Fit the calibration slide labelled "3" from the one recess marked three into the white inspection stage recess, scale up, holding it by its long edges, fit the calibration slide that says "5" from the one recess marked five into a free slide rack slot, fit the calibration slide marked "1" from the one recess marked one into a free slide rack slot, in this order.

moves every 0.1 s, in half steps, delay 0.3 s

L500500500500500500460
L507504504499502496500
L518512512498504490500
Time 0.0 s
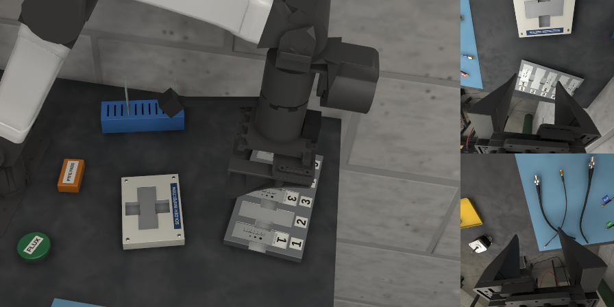C547 R490649241497600501515499599075 L513651387499600499515501599075

L539532525495508479500
L562550542491512465500
L572554550492514459500
L565550545494514460500
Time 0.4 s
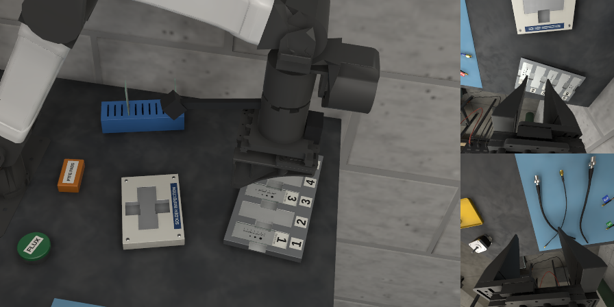C547 R490649241497600501515499599075 L516654389504600498517501599035

L545540532497510472500
L520532515498506486500
L506518507
L500508502498502499500
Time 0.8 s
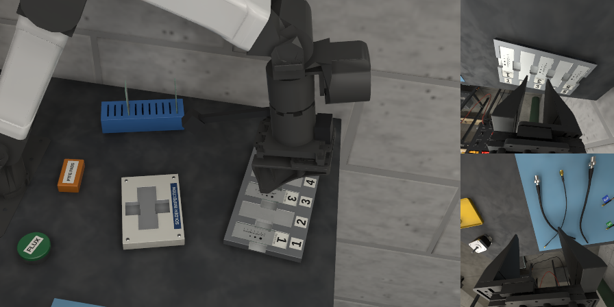C547 R490649241497600501515499599075 L528665397525597493525500597035

hold
hold
L500500502
hold
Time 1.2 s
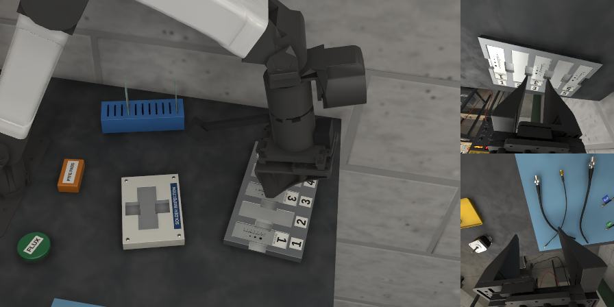C547 R490649241497600501515499599075 L528667397527596493526500597035

hold
L503504505501500496500
L504510509503500495500
L503522512503500495500
L501530510
L500528508
L502522508502500500500
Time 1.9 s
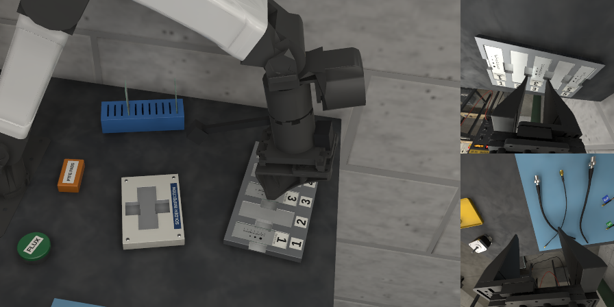C547 R490649241497600501515499599075 L529669398528596494526499597035

hold
L498514507
hold
hold
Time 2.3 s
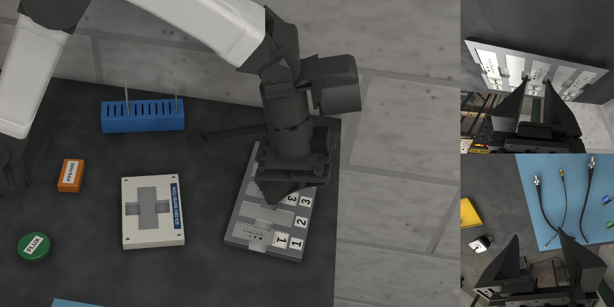C547 R490649241497600501515499599075 L530672398530595494526498597035

L495516505
L495518505503500503500
L493518504
L493516504501498506500
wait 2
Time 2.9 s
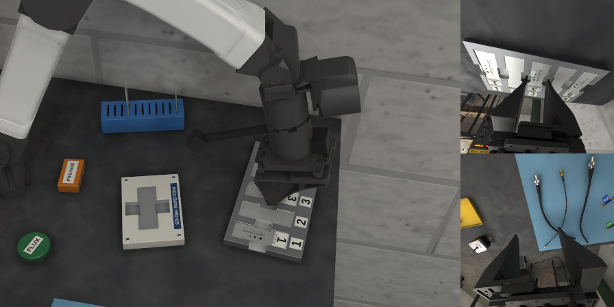C547 R490649241497600501515499599075 L529673398530595494526498597035

hold
L495514503501500504497
hold
L494514501501500504497
hold
L495514503501498504497
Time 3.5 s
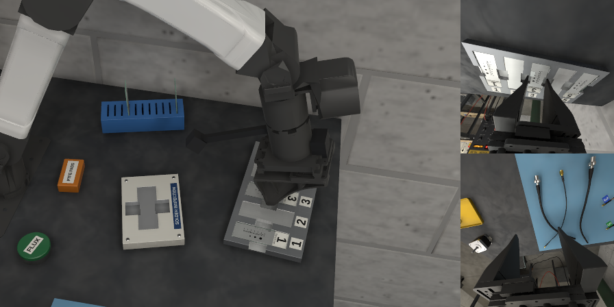C547 R490649241497600501515499599075 L529673398530595494526498597032

hold
L495514503501500504497
hold
hold
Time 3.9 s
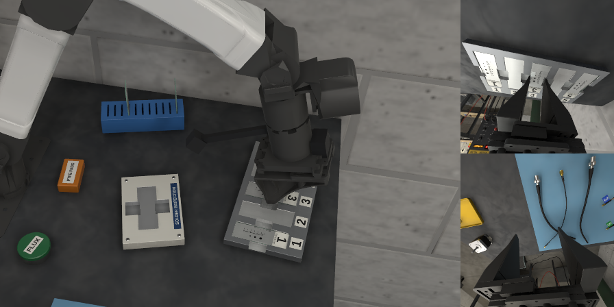C547 R490649241497600501515499599075 L529673398530595494525498597026

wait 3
L499500502502500501500
L500484502502500500500
L498472500500504500500
L489462497500510500500
L465458490500528502500
L436454485499546502500
L401462478498568507500
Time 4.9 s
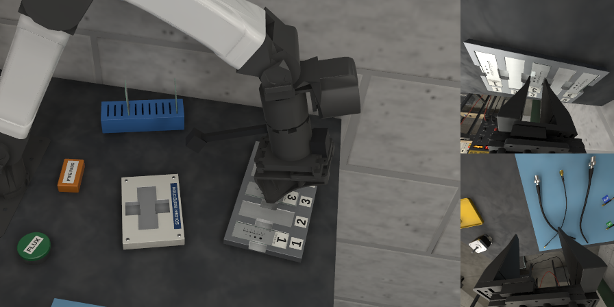C547 R490649241497600501515499599075 L528672398528596493527499596025

L380476473498582509500
L371490471496590507500
L371498471493594506500
L377504471490590502500
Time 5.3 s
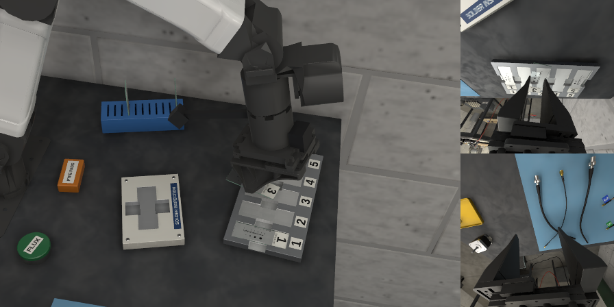C547 R490649241497600501515499599075 L516665395522596485556500583025

L387510471487584499500
L409516476489566499500
L438522483491546498500
L466522490494526500500
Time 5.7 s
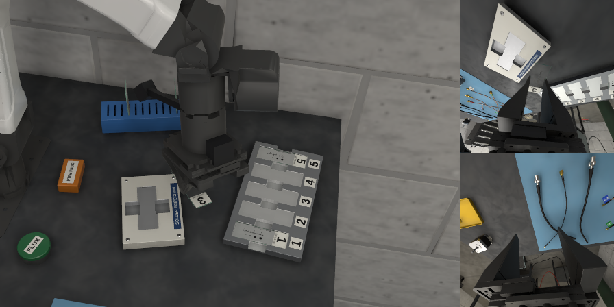C547 R490649241497600501515499599075 L494665391507596473592504539025

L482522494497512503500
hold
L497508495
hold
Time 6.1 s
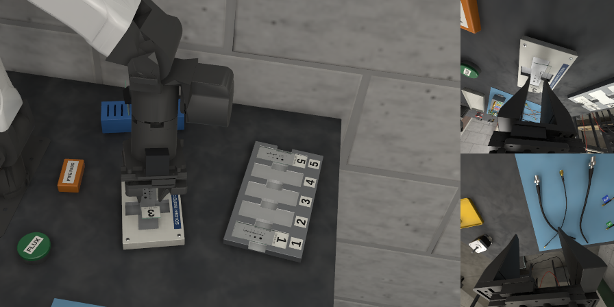C547 R490649241497600501515499599075 L483668388499595468599505513025

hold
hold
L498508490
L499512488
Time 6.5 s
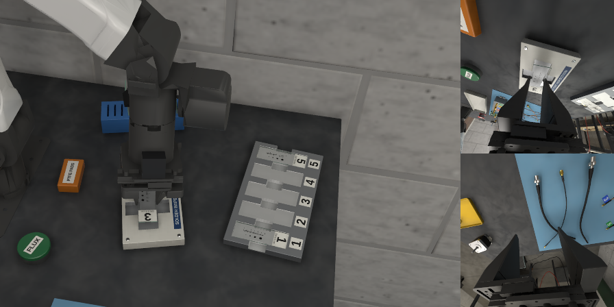C547 R490649241497600501515499599075 L483669388499595468599506513025

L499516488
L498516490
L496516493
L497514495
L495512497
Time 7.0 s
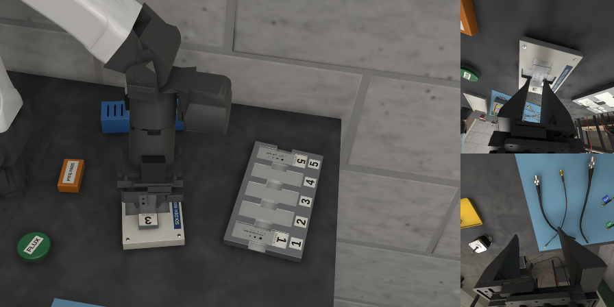C547 R490649241497600501515499599075 L483670387499595468599505512025

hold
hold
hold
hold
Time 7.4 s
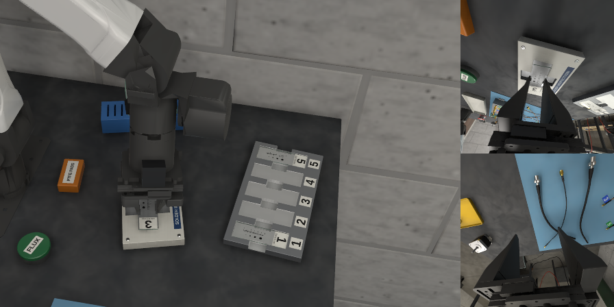C547 R490649241497600501515499599075 L483671387499595468599505512025

L499496496498500499500
L503486497495502495500
L500484498490500494500
L498490499484500496500
L498502500487498497500
L494514500492500502500
L493516498
L498516499496500501500
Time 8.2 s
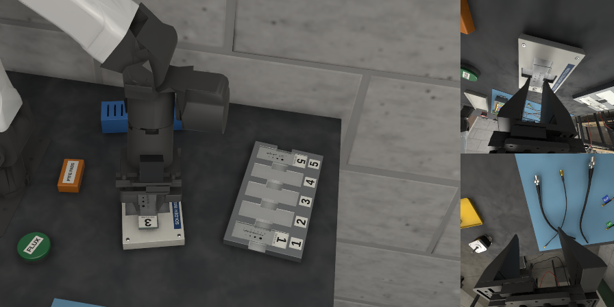C547 R490649241497600501515499599075 L484670387501593463599504512025

hold
hold
hold
hold
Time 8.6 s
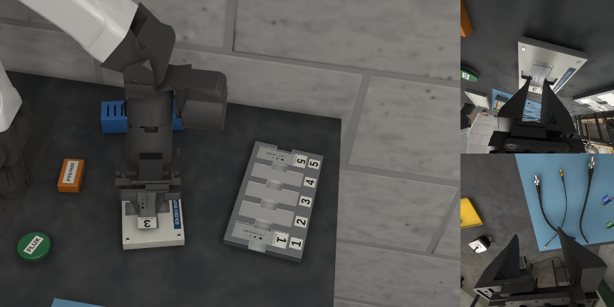C547 R490649241497600501515499599075 L483671387501592461599504512025

hold
L496512501499502502500
L496514501
L497516503
hold
L499516502
hold
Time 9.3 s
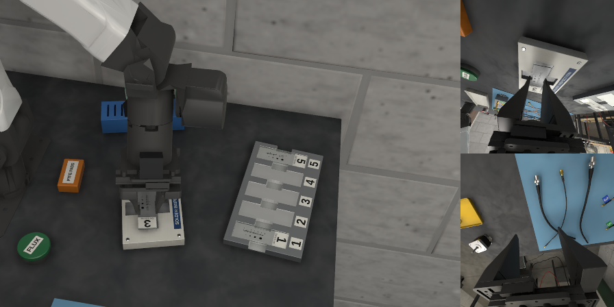C547 R490649241497600501515499599075 L483671387501592460599504512025

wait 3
L497516505503500503500
L498518507
L499518511
L501520510505500503500
L501520510505500503500
hold
hold
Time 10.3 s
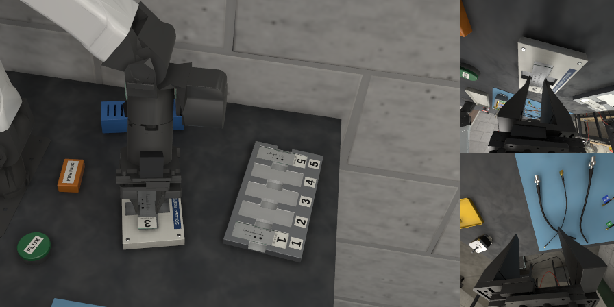C547 R490649241497600501515499599075 L483671387501592460599504512025

hold
hold
hold
L499520511505498503500
L499522511507498504500
hold
L500520508
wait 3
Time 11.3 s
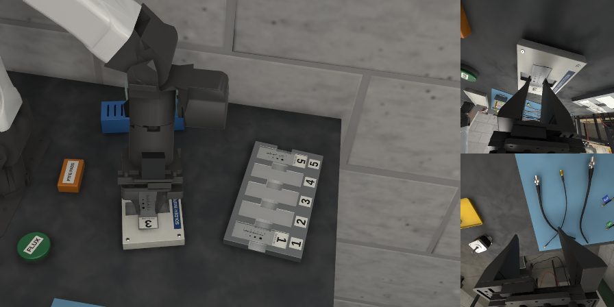C547 R490649241497600501515499599075 L483672388501592460599505513025

hold
L500518508502500501500
hold
L499514511502502500500
L497510513
L500510515505500495500
L502512514508498492500
L502514514512498491500
L502514514513500493500
hold
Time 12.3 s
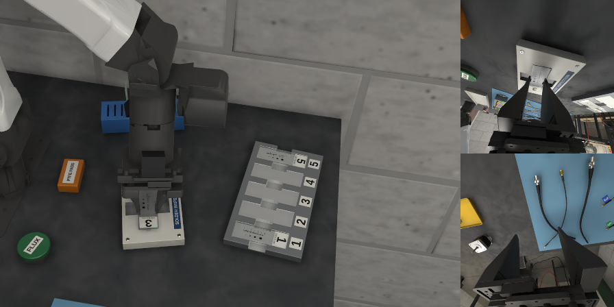C547 R490649241497600501515499599075 L483672388502592460599503513025

hold
L502514516510498498500
hold
hold
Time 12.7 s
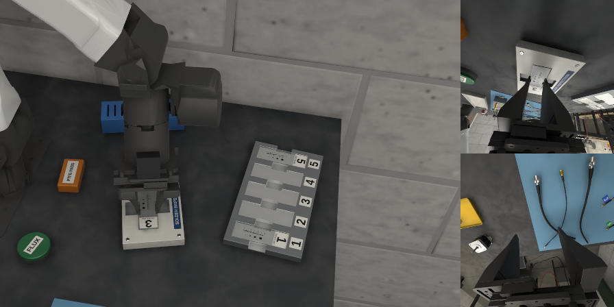C547 R490649241497600501515499599075 L483672388505592461599500512025

L502512510505500503500
L504510507500500508500
L504508509
L503506514501500504500
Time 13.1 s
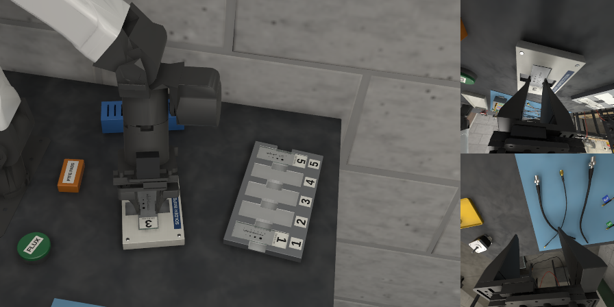C547 R490649241497600501515499599075 L483672388505592461599500513025

L502508516505500497500
L502510516509498494500
L502512514511498493500
L502512514513500493500
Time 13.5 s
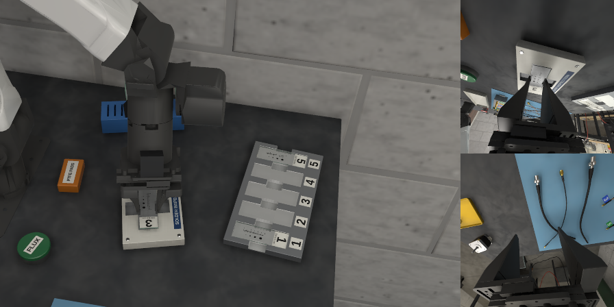C547 R490649241497600501515499599075 L484672388502591459599503513025

hold
L502512516511498495500
hold
L502512516510498498500
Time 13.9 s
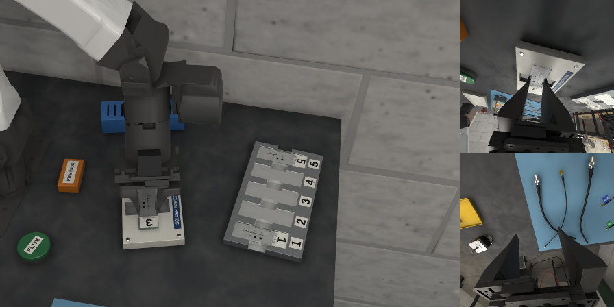C547 R490649241497600501515499599075 L484672388505592461599500513025

hold
hold
L501510510506498499511
L500510508504498499500
L501510506
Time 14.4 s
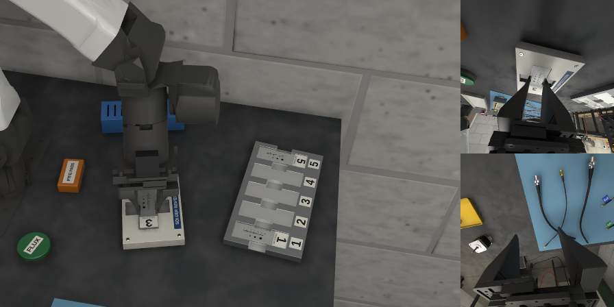C547 R490649241497600501515499599075 L484672388506592461599499513025

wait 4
L506502509
L511494510
L511480510
L510466514506494499526
L499454527508480500500
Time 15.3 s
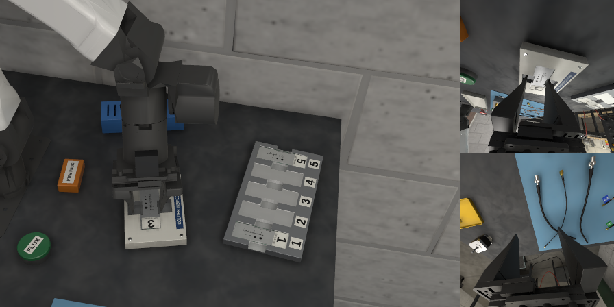C547 R490649241497600501515499599075 L483672388506592460599499514036

L480446542513460503500
L452448562517438510500
L431454579520418515500
L431458592522406515500
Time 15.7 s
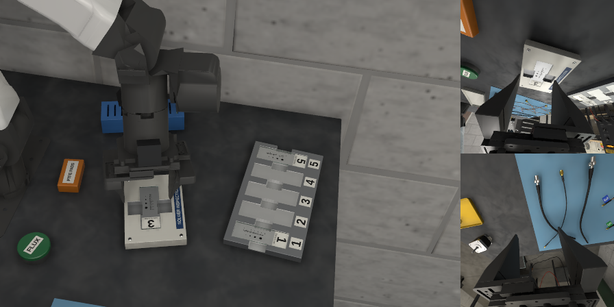C547 R490649241497600501515499599075 L482665392508593465597501524062

L438462596522402513500
L449472602522400515500
L462484602520402515500
L476492607520402514500
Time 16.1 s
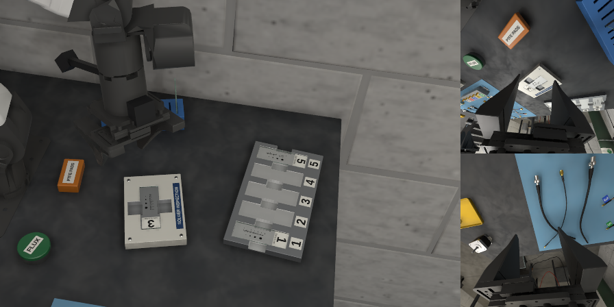C547 R490649241497600501515499599075 L470658408513598485569502572062

L487500602519406510500
L497508585517422508500
L500514564514442505500
L497518536507466504500
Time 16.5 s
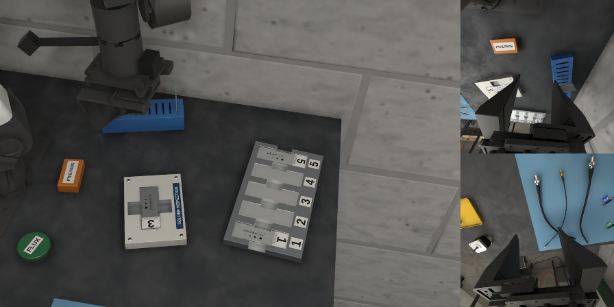C547 R490649241497600501515499599075 L465657427508600504515495599062

L496518516503484503500
hold
L494510501
L494508501
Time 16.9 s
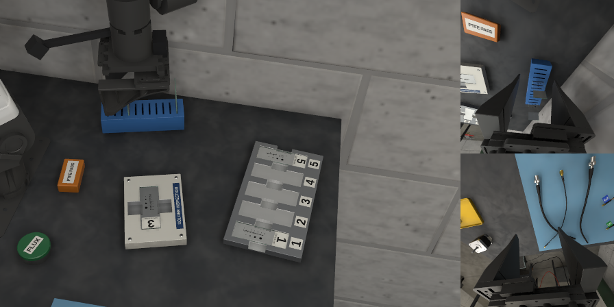C547 R490649241497600501515499599075 L465659435503599511490490599062

hold
hold
L491502504502498500500
L487502507501500496500
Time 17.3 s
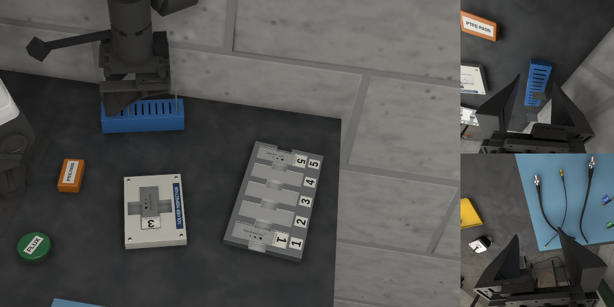C547 R490649241497600501515499599075 L465660435503599511490490599062

L488508509
L490518509501500496500
L493532504500500498500
L494540501498500500500
L498542500
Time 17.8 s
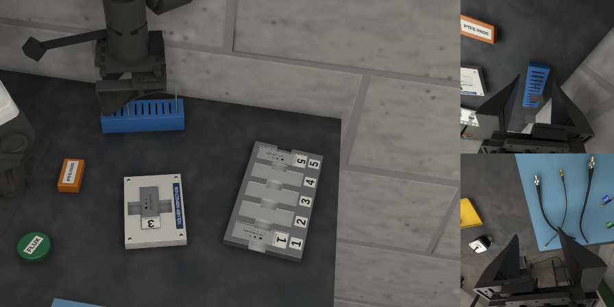C547 R490649241497600501515499599075 L463661436504599511489490599062

L500542500
L500536498
L497530497
L497520497
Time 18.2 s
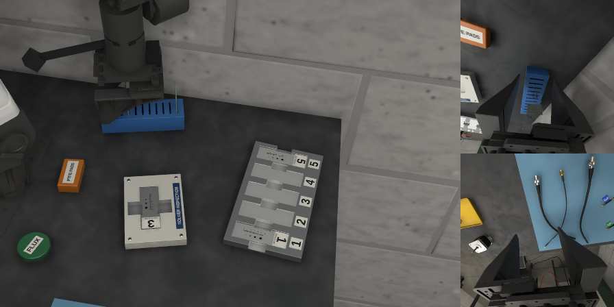C547 R490649241497600501515499599075 L462667436504599511489489599062

hold
hold
L500506498498500500497
hold
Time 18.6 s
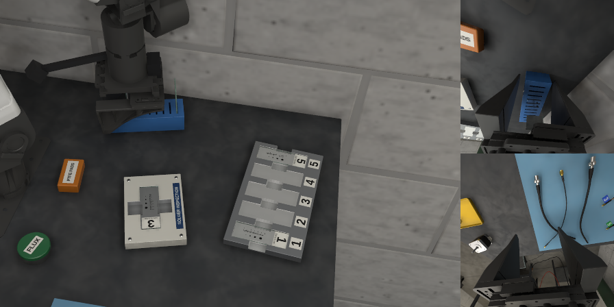C547 R490649241497600501515499599075 L462671436504599511489490599062

L500506498498500499497
hold
L500506498498500500497
hold
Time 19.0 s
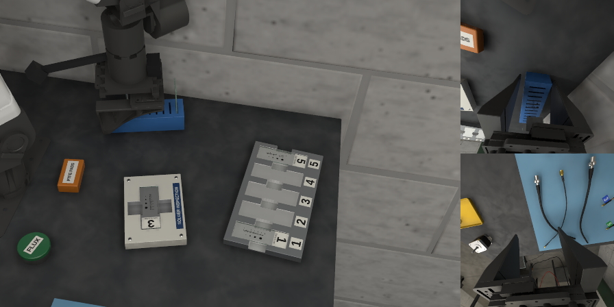C547 R490649241497600501515499599075 L462671436504599511489490599056

L500504498498500500497
hold
L500504500498500500497
hold
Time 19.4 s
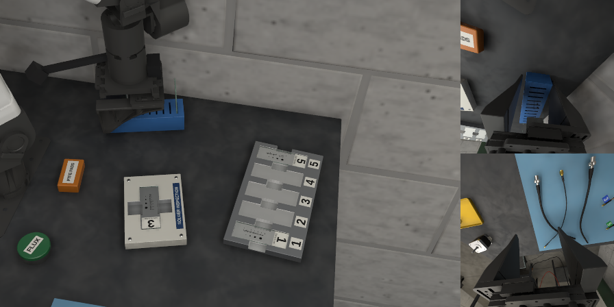C547 R490649241497600501515499599075 L462671436504599510489490599050

L500504500498500500497
hold
L500502500500500498497
hold
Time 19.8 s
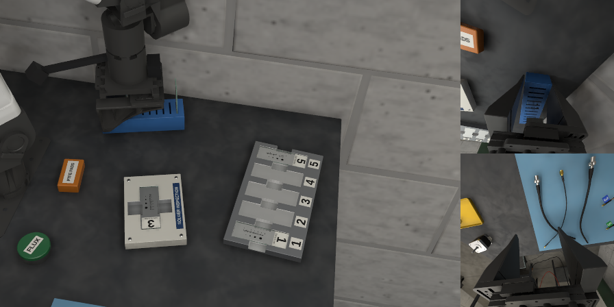C547 R490649241497600501515499599075 L462671436504599510489490599045

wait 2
L501500496500504498500
L500500492501510498500
L497500488501516498500
L496500484500522500497
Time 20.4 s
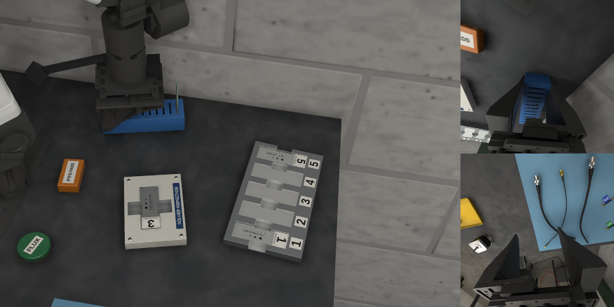C547 R490649241497600501515499599075 L462671436504599510489490599045

L496500484500520500500
L497500486500516500500
hold
L498500492498506500518
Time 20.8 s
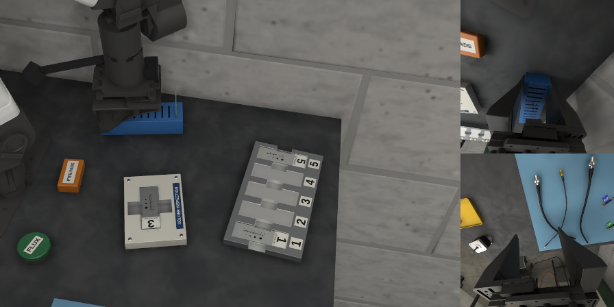C547 R490649241497600501515499599075 L462671435505599511498489599044

L497500495
hold
hold
hold
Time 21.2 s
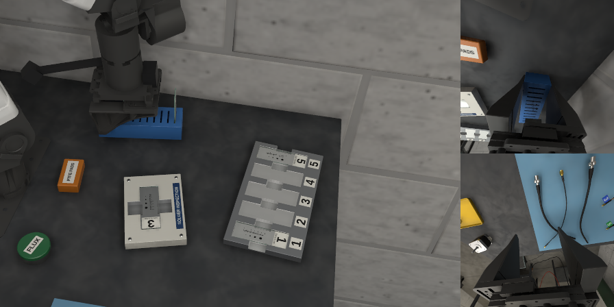C547 R490649241497600501515499599075 L461671434506599511502489599057

hold
L501488498500502498500
L506476499
L506458499
L506442499501500496500
L506428499501500496500
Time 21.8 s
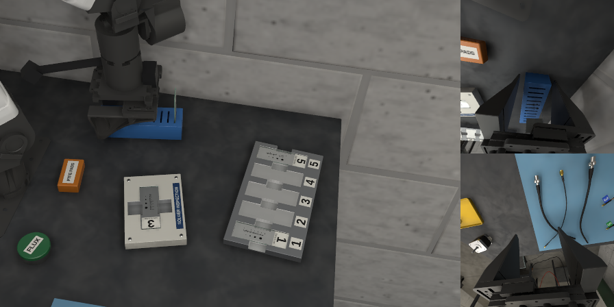C547 R490649241497600501515499599075 L461670434506599511502489599062

L506420499501500496497
L519420495499502494500
L539428490496502491497
L577448485497506480497
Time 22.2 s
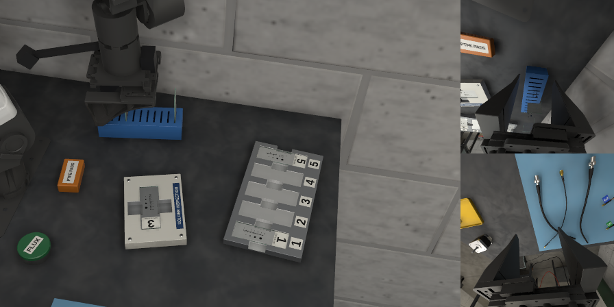C547 R490649241497600501515499599075 L461660434506599511502489599062

L612472480496508470497
L639490471495512464497
L650500466494514460497
L658506464492516459497
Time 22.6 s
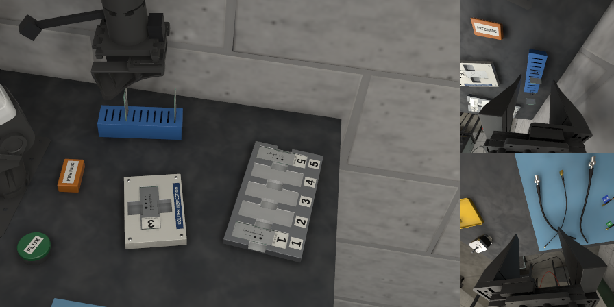C547 R490649241497600501515499599075 L471649432515598510504490599055

L658512464490516459497
L658518464488516460497
L654524463486518462497
L645534463487520464497
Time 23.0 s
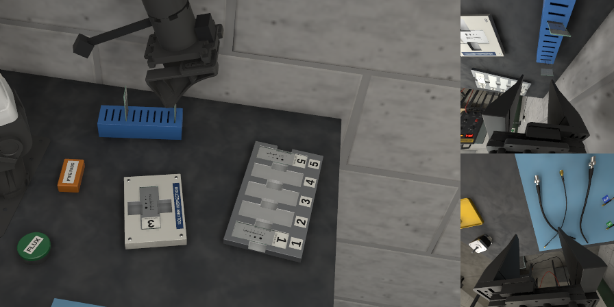C547 R490649241497600501515499599075 L497650426538592503510492599049

L631544463486520469497
L595552468488514476497
L562556476490510486497
L531550484494506493497
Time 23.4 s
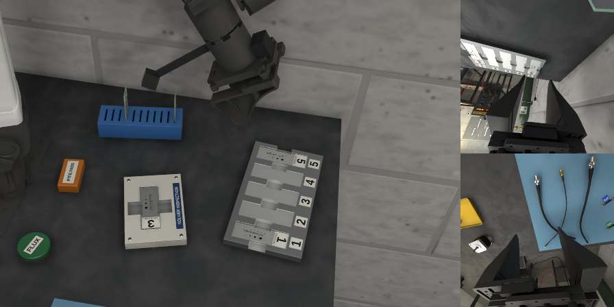C547 R490649241497600501515499599075 L523656420558581491521496598043

L510540489496502499497
L498528490497502503497
L496520491
hold
